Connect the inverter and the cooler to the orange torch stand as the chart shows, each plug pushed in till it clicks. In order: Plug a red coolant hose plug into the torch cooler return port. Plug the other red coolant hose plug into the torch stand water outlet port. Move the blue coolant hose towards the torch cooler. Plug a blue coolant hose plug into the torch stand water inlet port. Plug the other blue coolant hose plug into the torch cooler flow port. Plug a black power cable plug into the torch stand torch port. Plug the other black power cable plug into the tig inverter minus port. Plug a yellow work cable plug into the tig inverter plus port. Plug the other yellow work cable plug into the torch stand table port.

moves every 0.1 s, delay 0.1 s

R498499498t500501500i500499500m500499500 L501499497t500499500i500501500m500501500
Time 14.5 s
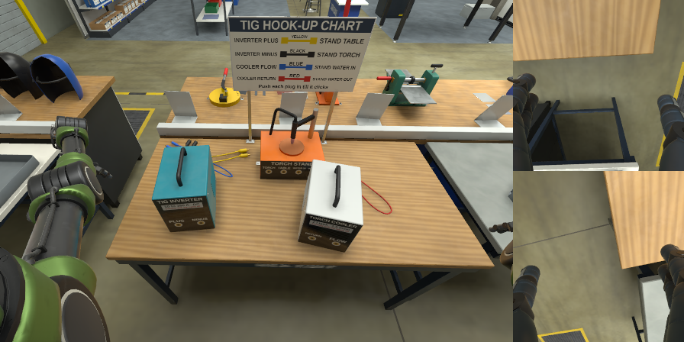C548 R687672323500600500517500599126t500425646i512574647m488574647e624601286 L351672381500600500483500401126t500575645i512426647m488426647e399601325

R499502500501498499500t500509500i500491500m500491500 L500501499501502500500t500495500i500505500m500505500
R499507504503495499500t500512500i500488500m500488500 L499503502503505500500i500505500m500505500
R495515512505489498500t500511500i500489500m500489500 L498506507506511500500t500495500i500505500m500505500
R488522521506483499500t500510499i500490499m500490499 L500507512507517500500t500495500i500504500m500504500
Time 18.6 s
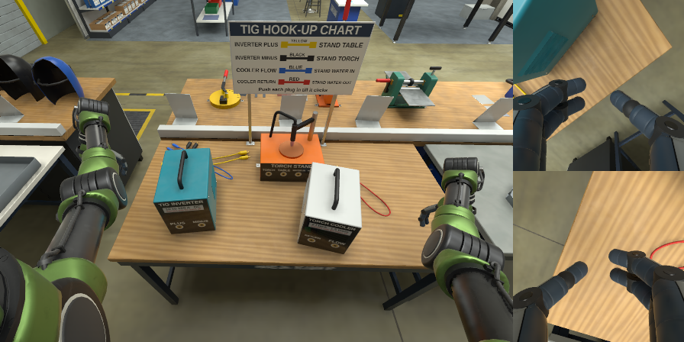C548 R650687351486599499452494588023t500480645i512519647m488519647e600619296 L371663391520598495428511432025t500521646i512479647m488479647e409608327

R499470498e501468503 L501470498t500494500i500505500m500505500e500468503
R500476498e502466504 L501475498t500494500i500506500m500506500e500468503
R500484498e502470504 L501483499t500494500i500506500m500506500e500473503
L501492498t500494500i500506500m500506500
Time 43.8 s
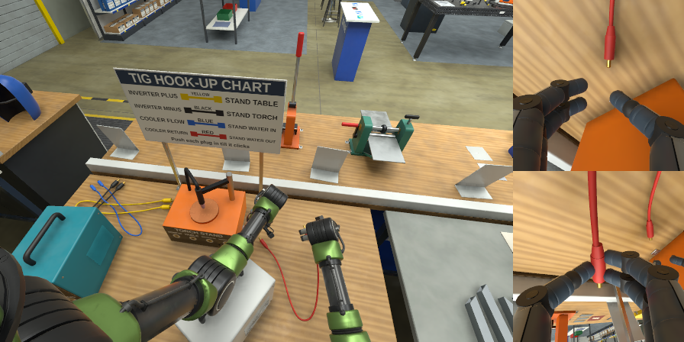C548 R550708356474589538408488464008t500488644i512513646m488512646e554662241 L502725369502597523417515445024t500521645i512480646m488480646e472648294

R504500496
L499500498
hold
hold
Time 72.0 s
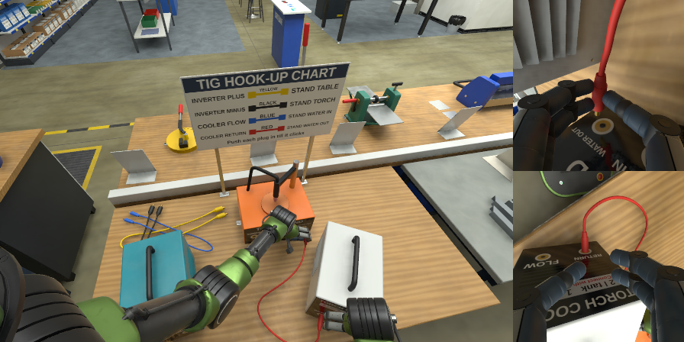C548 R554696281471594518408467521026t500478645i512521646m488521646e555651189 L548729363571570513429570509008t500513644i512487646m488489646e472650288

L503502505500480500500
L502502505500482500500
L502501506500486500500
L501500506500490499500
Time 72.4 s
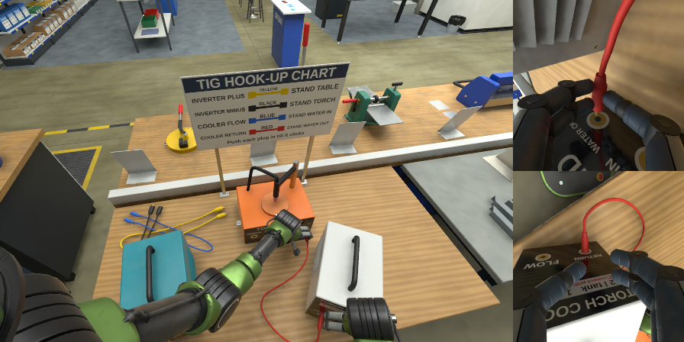C548 R554696281471594518408467521026t500478645i512521646m488521646e555651189 L549730365566570528429570493008t500513644i512487646m488489646e473651286

L499499508
L498499508t500477488i500519491m500520490
L497499506t500479489i500518491m500519490
L498499505t500477488i500519491m500520490
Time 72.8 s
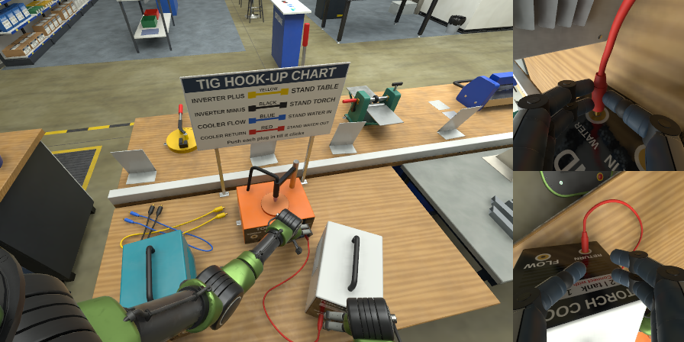C548 R554696281471594518408467521026t500478645i512521646m488521646e555652189 L549730368565569532430571488008t500513644i512487646m488489646e474650288

Lt500474486i500522489m500523488
Lt500471483i500524487m500525486
Lt500470482i500525487m500526486
hold
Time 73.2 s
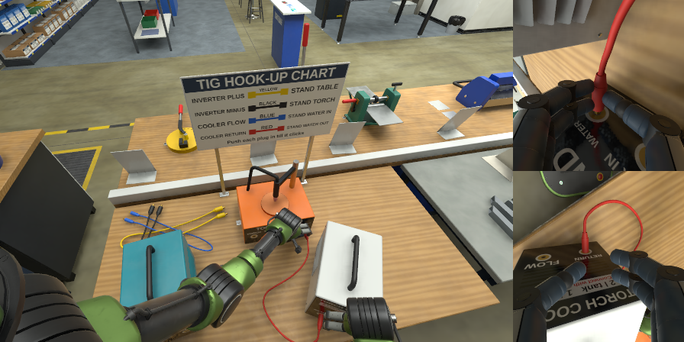C548 R554696281471594518408467521026t500478645i512521646m488521646e555652190 L548730369565569532430571488007t500513644i512488645m488489646e475650289

Lm500526485
hold
L499499504
L499499507
L498499509
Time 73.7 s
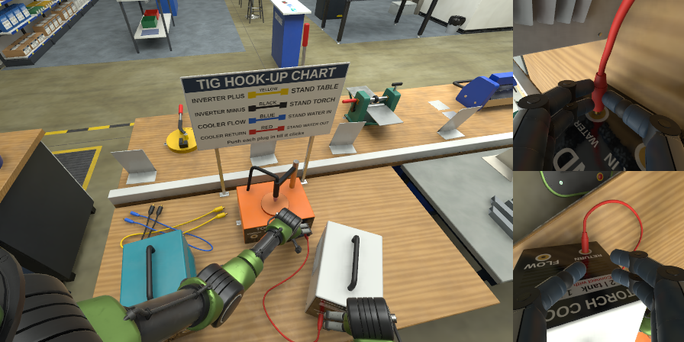C548 R554696281471594518408467521026t500478645i512521646m488521646e555652190 L548730369565569532430571488007t500512644i512488645m488489646e475649289

L498499509
L498499510
L498499511
L497499513
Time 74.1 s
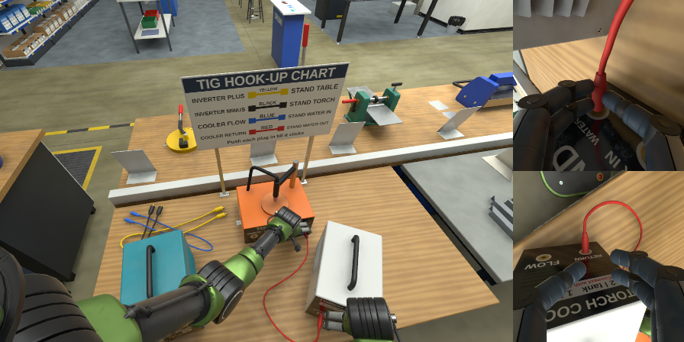C548 R554696281471594518408467521026t500478645i512521646m488521646e555652191 L548730371565569532430571489007t500512644i512488645m488489646e475648292

L497499515t500469481i500524488m500526487
L497499516
L498500513t500476486i500520490m500522489
L500501502500499500500
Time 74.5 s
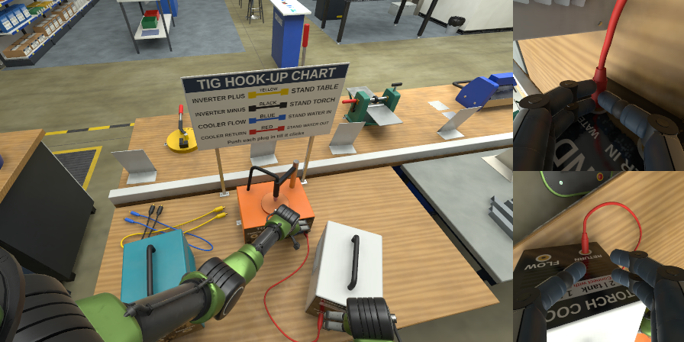C548 R554696281471594518408467521026t500478645i512521646m488521646e556652191 L548730372565569531430571489001t500508642i512490645m488490645e476648293

hold
L501501502
hold
hold
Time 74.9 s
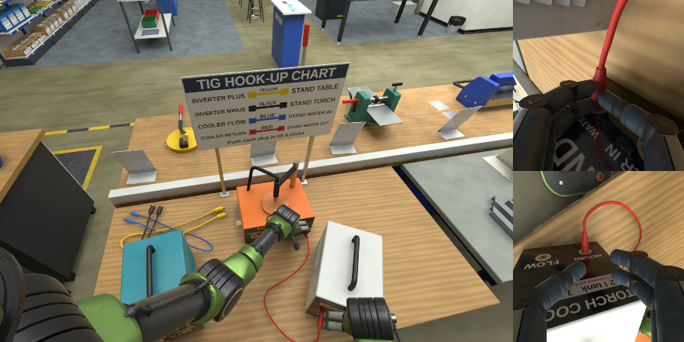C548 R554696281471594518408467521026t500478645i512521646m488521646e555652190 L548730371565569532430570488001t500508642i512490645m488490646e475648291

hold
L502500500501499500500
L502501498t500482490i500515493m500518491
Lt500493497i500505498m500506498
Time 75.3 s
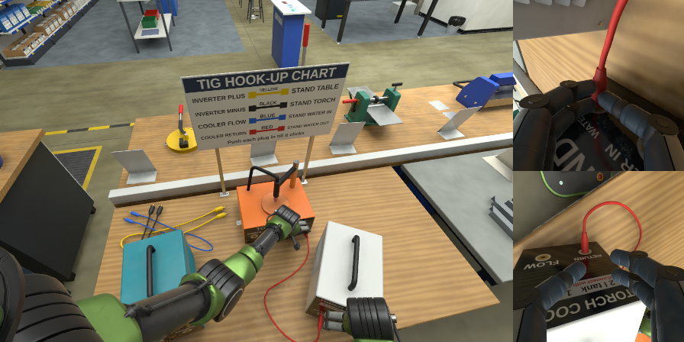C548 R554696281471594518408467521026t500478645i512521646m488521646e555652190 L548730371564569533430571488001t500508642i512490645m488491646e475648291

L502501498t500501500i500499500m500499500
Lt500502500i500498500m500497500
Lt500504500i500497500m500496500
Lt500504500i500496500m500495500
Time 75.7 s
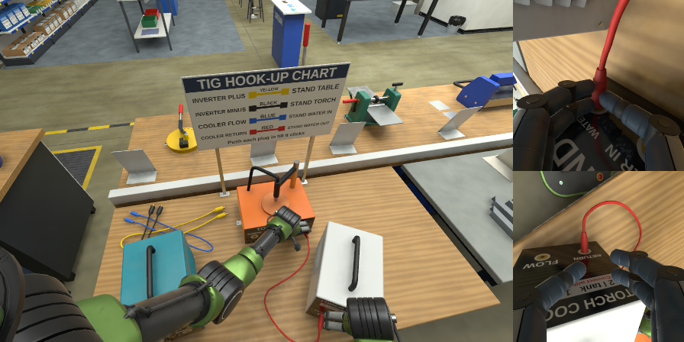C548 R554696281471594518408467521026t500478645i512521646m488521646e556652189 L548730371564569533430571488004t500510642i512488645m488489645e476649290

Lt500510502i500492501m500489501
Lt500513504i500492502m500489501
Lt500514504i500495502m500493501
Lt500506502m500498500
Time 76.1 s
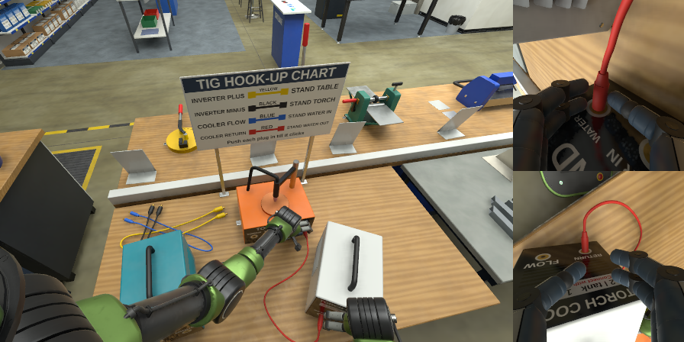C548 R554696281471594518408467521026t500478645i512521646m488521646e555651189 L548730370564569533430571488027t500523645i512479646m488478646e475648290

L498499498t500500501i500499500
L496497497t500497500
L494493495
R496501500500502501500 L489486492499499500500
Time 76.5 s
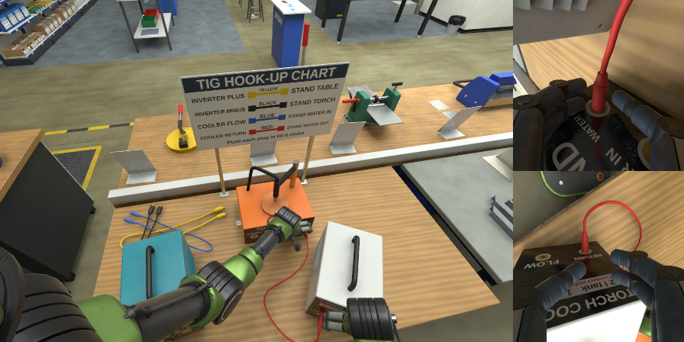C548 R554696281471594518408467521026t500478645i512521646m488521646e555651189 L548730370564569533430571488027t500523646i512479646m488478646e475649290

R491503502501506503500 L483479489499497500500
R482506505501512506500 L476472486497494499500
R473509508501517509500 L471465485496490498500
R465511512501523511500 L466461487494487498500
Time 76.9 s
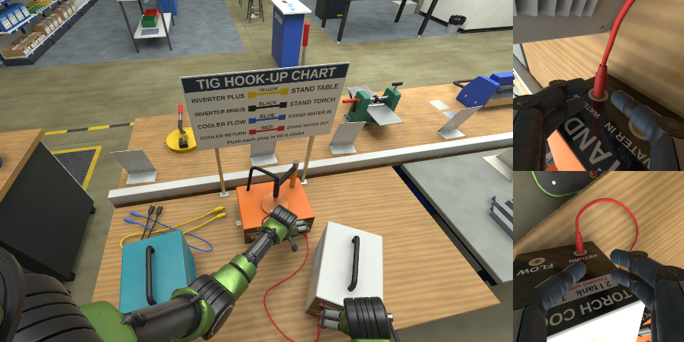C548 R550697282468592521411463528026t500478645i512521646m488521646e556652189 L542723366563570534431570484027t500523646i512479646m488478646e469653283

R461513517501527513500 L462460490493484498500
R459514521500530514500 L457462496492482498500
R459514525500532515500 L452465501492481498500
R461513528498534515500 L448470508491480498500
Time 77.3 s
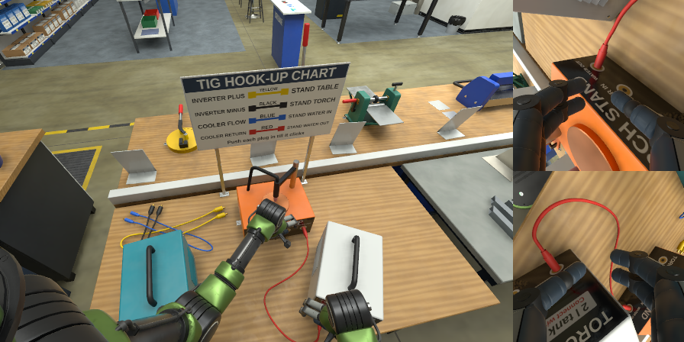C548 R537702289464587533431451553026t500478645i512521646m488521646e562654195 L529709364557571540437570465027t500523646i512479646m488478646e462657276

R462512532497535514500 L445475513491479499500
R464510536495535513500 L443481519491478499500
R465508539493535512500 L442486523491477499500
R467505541491535512500 L442491527491477498500
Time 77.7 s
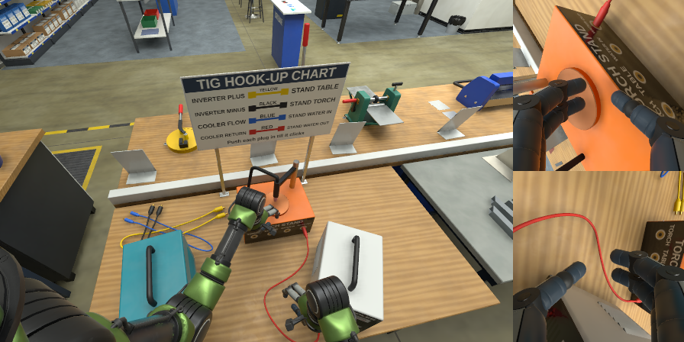C548 R523706302468583546472446579026t500478645i512521646m488521646e562659209 L507701370546576546452565441027t500523646i512479646m488478646e456658276

R468504542489535511500 L442496528492477499500
R469502543488535510500 L443500529492478499500
R469501543487535509500 L444502530492478499500
R470499543486534509500 L445506530491478499500
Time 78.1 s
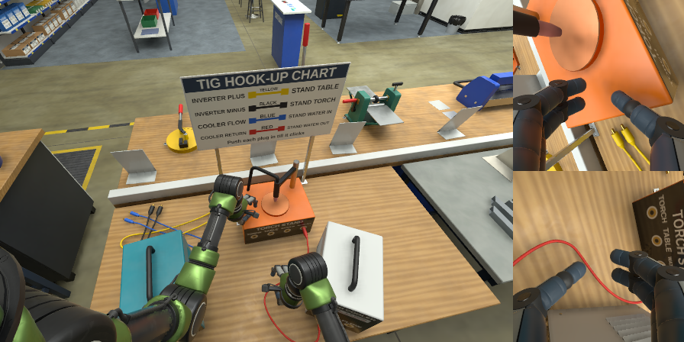C548 R512708317477586546514456589026t500478645i512521646m488521646e557662226 L488700380535580549471559425027t500523646i512479646m488478646e453656283

R470497542485534509500 L446508531491477499500
R469496542484534508500 L447510529490477500500
R467496541484534507500 L448511527489477500500
R466495540484534506500 L449511524487478500500
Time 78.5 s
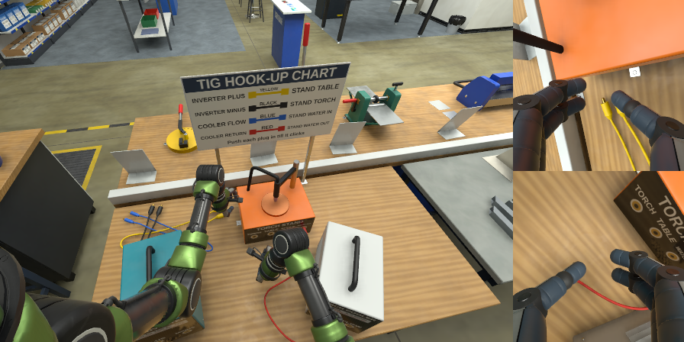C548 R502707332486592537553476581026t500478645i512521646m488521646e550661245 L469704391523585547494549413027t500523646i512479646m488478646e450652293

R465495537485534506500 L451510521487479500500
R464494535485535505500 L451508517486479501500
R463495534486535505500 L452506513485479501500
R463495532486535504500 L453503508485479501500
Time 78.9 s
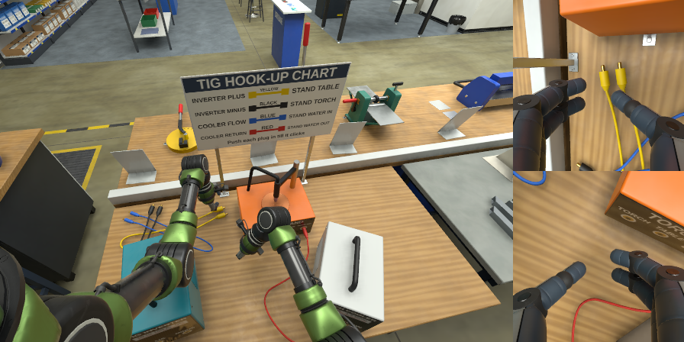C548 R491706343493597525580491560026t500478645i512521646m488521646e544658258 L454708397513591538514536408027t500523646i512479646m488478646e446646303

R463497531487535504500 L454501502485479501500
R463498530488536504500 L455500495485479501500
R464499529488536504500 L457500489485480501500
R466500529489536504500 L460503483486480502500
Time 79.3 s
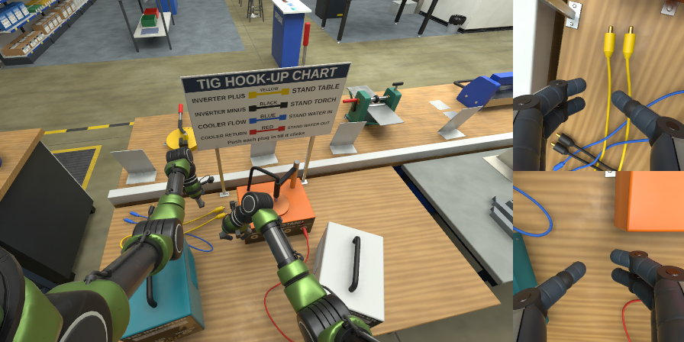C548 R477705355496600509599502517026t500478645i512521646m488521646e534649274 L436709397504598521540518410027t500523646i512479646m488478646e438635316

R467501528489536504500 L464506478487481502500
R471502527490534503500 L469511475489483502500
R475503524491531503500 L474513475491485502500
R481502518494524502500 L482512478494488502500
